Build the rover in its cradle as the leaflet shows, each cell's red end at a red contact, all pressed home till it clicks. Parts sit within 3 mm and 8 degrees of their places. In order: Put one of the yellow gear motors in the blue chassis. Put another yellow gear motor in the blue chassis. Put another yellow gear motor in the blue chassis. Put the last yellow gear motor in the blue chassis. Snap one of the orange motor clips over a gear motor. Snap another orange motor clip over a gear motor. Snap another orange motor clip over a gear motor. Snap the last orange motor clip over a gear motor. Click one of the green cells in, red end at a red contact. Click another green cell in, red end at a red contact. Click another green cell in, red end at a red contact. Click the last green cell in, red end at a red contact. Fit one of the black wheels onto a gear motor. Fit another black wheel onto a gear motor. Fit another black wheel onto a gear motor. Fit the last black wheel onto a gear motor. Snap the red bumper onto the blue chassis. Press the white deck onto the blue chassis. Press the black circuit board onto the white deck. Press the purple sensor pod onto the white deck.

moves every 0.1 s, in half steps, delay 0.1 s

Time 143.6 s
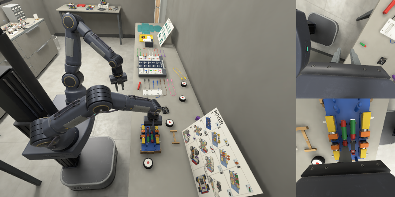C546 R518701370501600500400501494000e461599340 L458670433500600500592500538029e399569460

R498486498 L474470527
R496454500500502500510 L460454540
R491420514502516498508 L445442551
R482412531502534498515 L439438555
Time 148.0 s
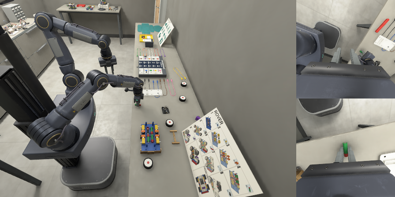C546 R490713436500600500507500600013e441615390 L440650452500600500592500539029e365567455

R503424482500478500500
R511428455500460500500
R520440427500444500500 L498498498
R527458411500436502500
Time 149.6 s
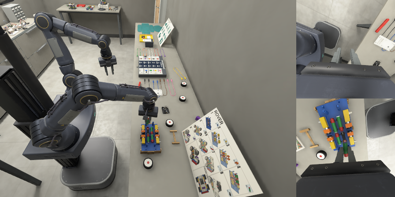C546 R511685373500600500400500506013e451588339 L440650452500600500592500539029e365568455

R501534490
R498516498
hold
hold
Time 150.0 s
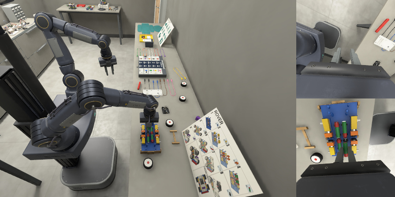C546 R512693370500600500400500494013e455591338 L440650452500600500592500539029e365568455

R498504500504500500500
R498512502508500500500
R498522502510502501500
R498528502512502501500
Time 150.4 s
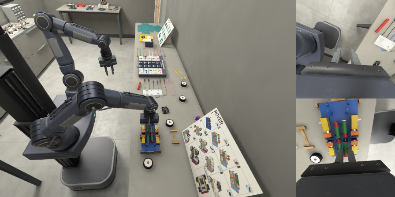C546 R512695370500600503400500494013e455591337 L440650452500600500592500539029e365568455

R498526502512500501500
R498518500510500499500
R498514500
R498512500
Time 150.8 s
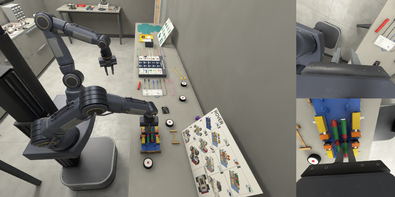C546 R512700370500599511400500494013e458594333 L440650452500600500592500539029e365568455

R498508498
R498504494
R498504494498500500500
R498510496496500500500
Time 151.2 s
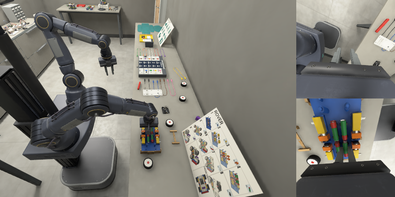C546 R512702370500599511400500494013e458595333 L440650452500600500592500539029e365568455

R498516498490500499500
R498520500484500499500
R500528500486500499500
R500530500492500500500
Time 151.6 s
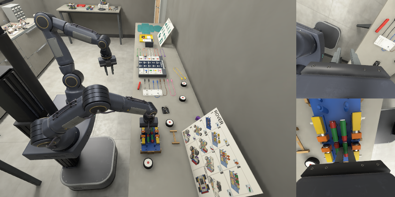C546 R512704370500600504400500494013e459596337 L439650452500600500592500539029e365567455

R498530500
hold
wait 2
R498516500
R498508500
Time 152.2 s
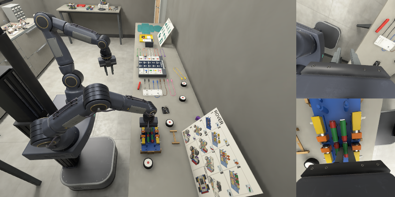C546 R512704370501600500400501495013e459597339 L439650452500600500592500539029e365567455

R498502500
R500500500500500500510
R500498500500500500504
hold
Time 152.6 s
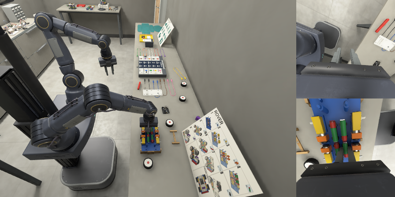C546 R512704370500600500400500495013e459596339 L440650452500600500592500539029e365568455

R498488500
R500474500
R498452500
R502436500498498498518
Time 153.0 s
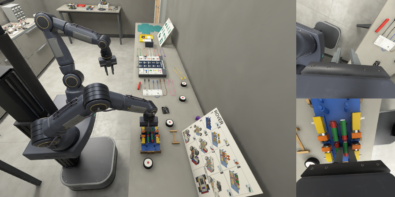C546 R512703370500600500400500495017e458595339 L440650452500600500592500539029e365568455

R514426509491486489500
R527432522483472481540
R546456539477462477500
R559486549471458474540
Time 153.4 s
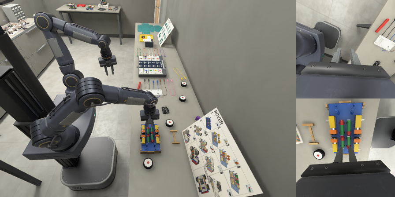C546 R515688372508600495401507484022e453589341 L440650452500600500592500539029e365568455

R565504554467458474540
R567506558463456476500
R565506556461458478500
R565508558459460478500
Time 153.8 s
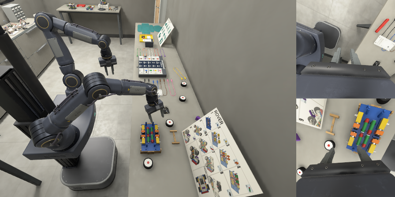C546 R527687382527594480412516456073e454596357 L440650452500600500592500539029e365568455

R561516553457462480500
R555526547459464484500
R542546532463470486500
R523556517472480490500
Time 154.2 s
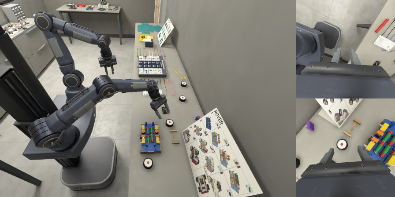C546 R542690396550578462433507426077e455613374 L440650452500600500592500539029e365568455

R508548504486490495500
R502532498
R500516496
hold
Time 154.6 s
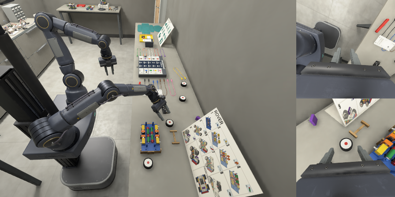C546 R545700398557571458440500420077e455624380 L440650452500600500592500539029e365568455

hold
hold
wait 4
R505508490
R513520483
